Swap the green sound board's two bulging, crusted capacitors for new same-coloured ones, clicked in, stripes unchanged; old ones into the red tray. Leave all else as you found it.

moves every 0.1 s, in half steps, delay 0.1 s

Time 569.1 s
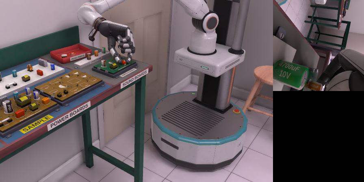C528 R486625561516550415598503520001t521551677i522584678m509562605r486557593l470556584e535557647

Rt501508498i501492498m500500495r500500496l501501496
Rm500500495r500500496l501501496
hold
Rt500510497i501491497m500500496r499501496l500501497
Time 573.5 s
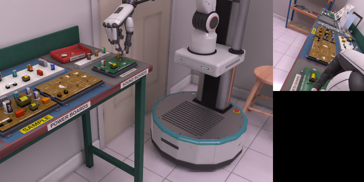C528 R486614563512598482429496430001t521551677i523582678m509564589r485561580l469560572e579527661

R487502495491448482500
R486504493493446476500
R484506492493446474500
R486504493495450475500
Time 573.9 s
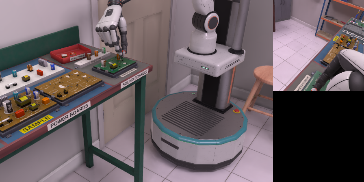C528 R485615562530594485459499409001t522551677i523582678m509564589r485561580l469560572e562534655

R489504492497454476500
R493508496499466481500
R496508498498480487500
R500504500499490493500
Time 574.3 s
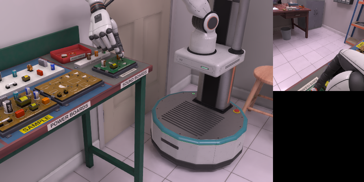C528 R483616561548588497493500400001t522551677i523582678m509564589r485561580l469560572e540553645

hold
hold
hold
R504506502497498501500t501512496i502488496
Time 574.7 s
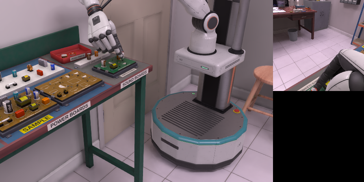C528 R483617561550587498495500400001t522551677i523582678m509564589r485561580l469560572e539554644

R506512501499494502500t502517495i503483494
R509514500500494504500
R509516500498494504500
R506512501499496502500t501517494
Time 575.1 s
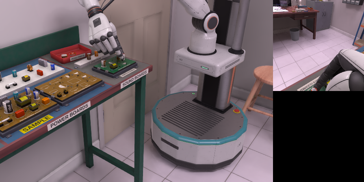C528 R484619561549587499499500400000t523551677i523582678m509564589r485561580l469560572e539554643

R502512501
R500506500
R501506503
R501508503
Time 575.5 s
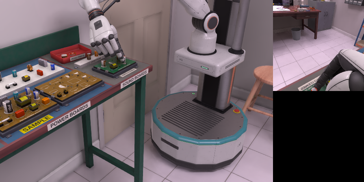C528 R485621561548588500500499400000t523552676i523582678m509564589r485561580l469560572e539555643

R501508503
hold
hold
R501500503
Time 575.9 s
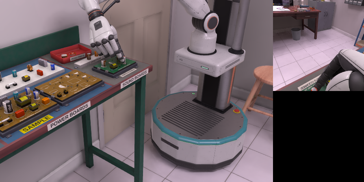C528 R484622561548588499500499400000t523552676i523582678m509564589r485561580l469560572e539555643

R501494503
R503496504
hold
R503502504
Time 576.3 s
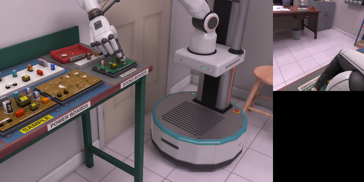C528 R484621561548588500500499400000t522552676i523582678m509564589r485561580l469560572e539555643

R501504503
R501508503
R501508503
hold
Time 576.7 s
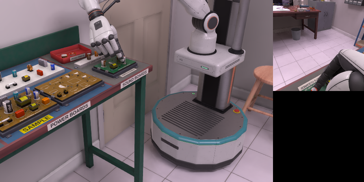C528 R485622561548588499500499400000t522552676i523582678m509564589r485561580l469560572e539555643

hold
R503510504t501521493i503477491
R503512504t502522493i504476491
R501512503
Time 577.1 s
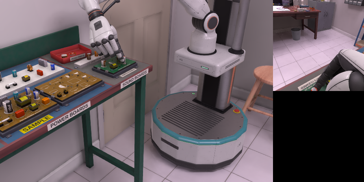C528 R484622561548588499500499400000t522552676i523582678m509564589r485561580l469560572e539555643

R500502500t501514495i502487495
Rt498495502i498506502m499498516r500496514l501496512
R502500501t498498502i498503502
Rt499499502i500501502l501497510
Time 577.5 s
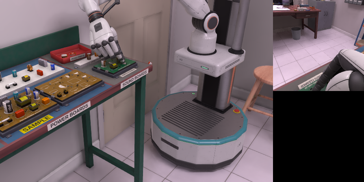C528 R484624561548588500500499400000t523559675i524575676m509563592r485559583l469558575e539555643

Rt499500501m500500504r500500503
R502498501t499501501i501495500
Rt499505498i501492497m500500499r500500499l501500499
Rt501515495i503483494m500500496r500500496l501501497
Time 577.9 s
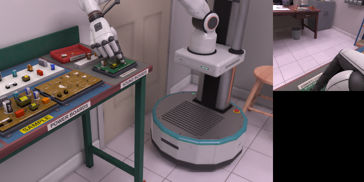C528 R484623561548588500500499400000t522559676i523578679m509562605r486557594l470555584e539555643

Rt502524490i504475489m500500495l501501496
Ri504477491m500500495r500500496l501501496
Rt501517493i502483493m500500495r500500496l501501496
Rt500508497i500491497m500500496r500501496
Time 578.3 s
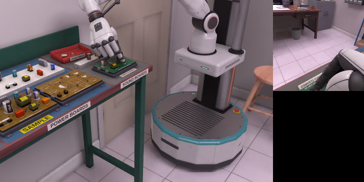C528 R484624561548588500500500400000t523560676i526575678m509562600r486557590l470556580e539555643

Rt499500499i499499499m500500496r500501496l500501497
Rt499500499m500500496r500501496l500501497
Rm500501497r500501497
Rm500501499r500502499l500500499
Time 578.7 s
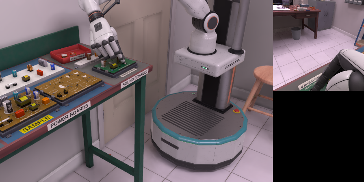C528 R485624561548588500500499400000t522558676i524576678m509562595r486558585l470558576e539555643

Rm500500501r500501501l500500501
Rm500500502l500500502
Ri500498500m500500502r500500502
Rm500500502l501499501
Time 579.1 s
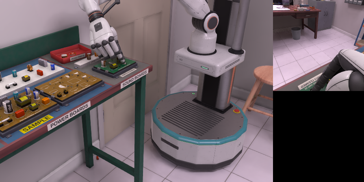C528 R484624561548588500500499400000t522558676i524576678m509562595r486559584l469558576e539555643

hold
hold
hold
Ri500498499
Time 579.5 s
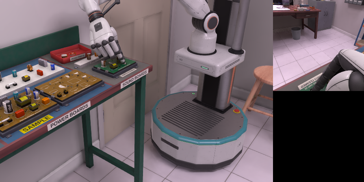C528 R484624561548588500500499400000t522558676i524576679m509562596r486559586l470557577e539555643

Rl500500501
R500490500
R501480498
R502462501t500503499l501500500
R500450504499504502500
